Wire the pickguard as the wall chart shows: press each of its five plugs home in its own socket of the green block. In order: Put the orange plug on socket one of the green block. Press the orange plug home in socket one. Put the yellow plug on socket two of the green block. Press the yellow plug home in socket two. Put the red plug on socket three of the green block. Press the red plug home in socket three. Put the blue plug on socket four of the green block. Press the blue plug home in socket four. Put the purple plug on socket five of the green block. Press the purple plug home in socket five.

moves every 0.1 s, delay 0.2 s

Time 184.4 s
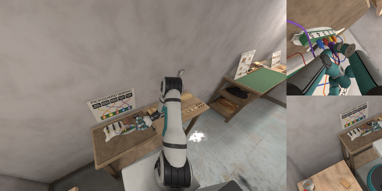C542 R485700365418551473450414491038t500528600i509498648m516521608r484522608l488497650e535573347

R488503515504497500500
R492501510503498500500
R495501506502499500500
R499500501
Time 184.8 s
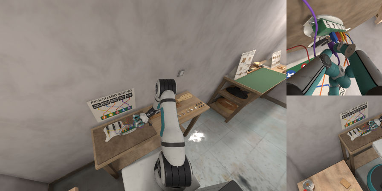C542 R478703374420553471452415478039t500528600i509498648m516521608r484522608l488497650e529577349

R502500495
R504499492
R504499492
R503499495
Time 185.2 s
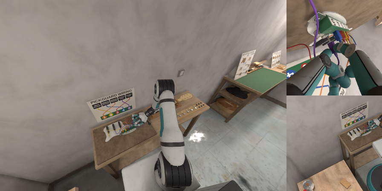C542 R477703375420553471452416476038t500528600i509498648m516521608r484522608l488497650e528578349

hold
hold
R501501499503498502500
R502504499505496504500
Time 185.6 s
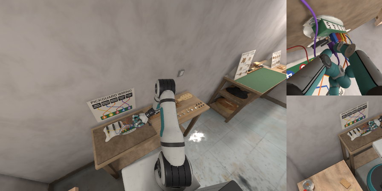C542 R478703373420553471452416476039t500528600i509498648m516521608r484522608l488497650e529577349

R502505499
R501503499
R500501500
hold
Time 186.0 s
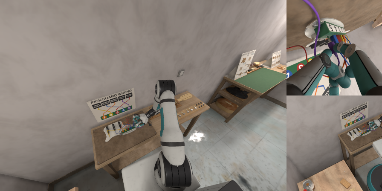C542 R479705373420552471456415471039t500528600i509498648m516521608r484522608l488497650e530579350

hold
R500500498
R500501498
R501502499
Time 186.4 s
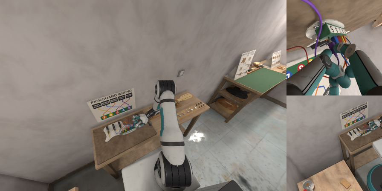C542 R479705373420552471456415471039t500528600i509499648m516521608r484522608l487497650e530579350

R501503499
R500503499
hold
R500502498
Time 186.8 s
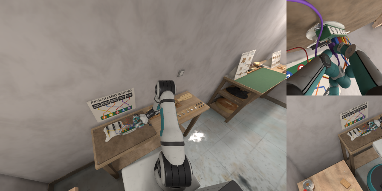C542 R479706373420552471456415471039t500528600i509500648m516521608r484522608l487499650e530580351

R500503498
hold
R499502499
R500502499
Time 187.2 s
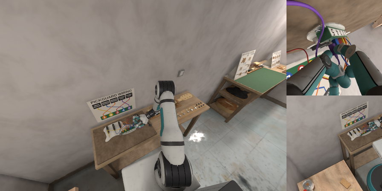C542 R479707373420552471456415471038t500528600i508501647m516521608r484522608l486500650e530581351

hold
R500501498
hold
hold
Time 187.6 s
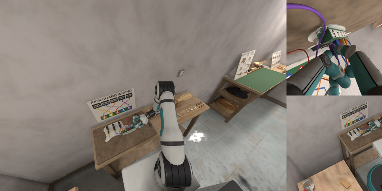C542 R479708373420552471456415471039t500528600i508501647m516521608r484522608l486500650e530581351

Ri507498501l496492500
Rl496487501
Ri507498501l497485500
Ri507497501l495490500
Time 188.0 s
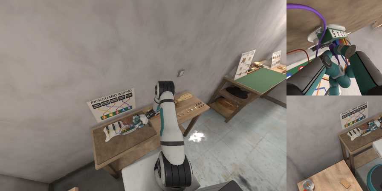C542 R479708373420552471456415471038t500528600i508501647m516521608r484522608l486500650e530581351

Ri504497500l498502499
Ri501497499l501508497
Ri499497499l503508497
hold
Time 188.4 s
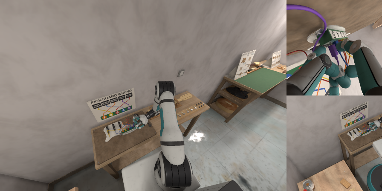C542 R478708372420552471456415471039t500528600i516498647m516521608r484522608l482486649e529581351

hold
hold
R499496499500501496500t500500499l500501500
R497492499500503491500
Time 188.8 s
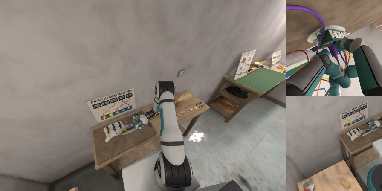C542 R479708372420552471456415471038t500528600i515495646m516521608r484522608l484494647e529581351

R496491498500504488500
R496491498500504488500
R497492499500503489500t500500501
R497493499500502492500
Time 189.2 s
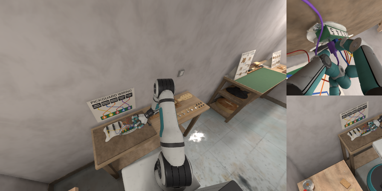C542 R477706372425561473445421473039t500528599i515495646m516521608r484522608l484495647e527575348

R498495499500501496500
hold
R501499499
R501499499500500500500t500500499
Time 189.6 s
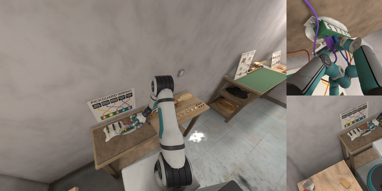C542 R476703372432569476435428475039t500528600i515495646m516521608r484522608l484495647e524568343

Ri495502500l505502500
hold
Ri495502500l505502500
Rt500500501i495501499l505501499
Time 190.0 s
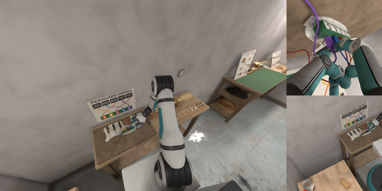C542 R476703372432570476435428475039t500528599i514496647m516521608r484522608l486496647e523568343

Ri496501500l504501500
hold
Ri497501500l503501500
Ri496500499l505501499
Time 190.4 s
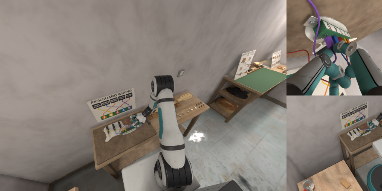C542 R476703372432570476435428475039t500528600i509497647m516521608r484522608l490497647e523568343

Rt500500499i494500498l506501497
Ri493500496l507501496
Ri495499497l506500496
Ri496497498l506499496
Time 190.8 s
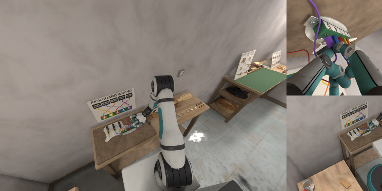C542 R476703372432569476435428475039t500528600i509498648m516521608r484522608l491498648e523568343

hold
R501500499
R501502500499500500500
R501504500
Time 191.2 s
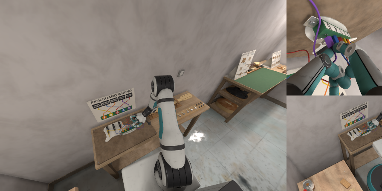C542 R476703372432569476435428475039t500528599i509497648m516521608r484522608l492497647e523568343

R501505500
R502505500500501499500i498499499l501499501
R502505499i497496499l501497501
R501506499500500500500i496493499l502494501
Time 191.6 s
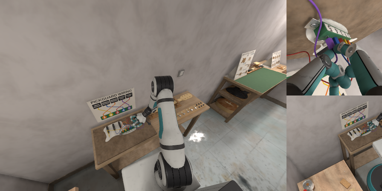C542 R477705373432569475435428476038t500528599i509500647m516521608r484522608l492500646e523569344

R501506499l502492501
R501506499t500500501
R500505499
R501504500
